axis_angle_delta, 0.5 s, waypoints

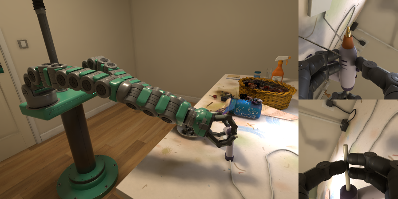R 1116 -226 880, 95 5 -30, -25 -44 -86, 1, tips 0 -11 130, 12 7 131, -12 7 131. L 1081 -97 828, 94 -28 -18, 28 41 87, 21, tips 0 18 145, 12 -20 146, -12 -19 146. Camera 1077 -788 1236, -42 83 -38, 90 43 -6

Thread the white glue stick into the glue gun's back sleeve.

right position: -1.1 0.4 0.0; rotation: 0.02 0.87 -0.50 0.4; gripper: 0.8; thumb: 0.0 -0.4 0.0; index: 0.0 0.4 0.0; middle: 0.0 0.4 0.0
left position: -0.4 -0.2 0.0; rotation: -0.12 -0.51 -0.85 0.4; gripper: 2.7; thumb: 0.0 0.4 0.0; index: 0.0 -0.3 0.0; middle: 0.0 -0.4 0.0
